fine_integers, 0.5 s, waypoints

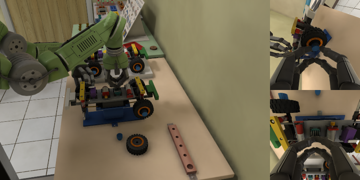R 487 93 164, 2 16 -99, -100 0 -2, 0, tips 18 -4 144, 18 5 145, -18 5 145, -18 -4 145. L 364 194 89, 33 -87 -36, -42 20 -89, 18, tips 19 18 147, 18 -15 145, -18 -7 144, -18 6 144. Base. Camera 431 -670 670, 14 80 -58, 99 -17 0
48712,9316,16404,-21324,21242,1545,0,1847,-358,14448,1842,523,14459,-1842,468,14523,-1842,-431,14507,36423,19370,8889,-8674,24161,-17689,1750,1921,1842,14703,1842,-1509,14464,-1842,-678,14394,-1842,550,14361,0,0,0

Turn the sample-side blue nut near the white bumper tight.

48489,9217,15455,-21342,21294,1714,0,1852,2460,12456,1842,-3524,11277,-1842,-3640,11312,-1842,3653,11295,35627,19186,7761,-19368,24710,-18574,2549,1910,2179,14675,1842,-1926,14506,-1842,-1050,14408,-1842,920,14374,18,4,0
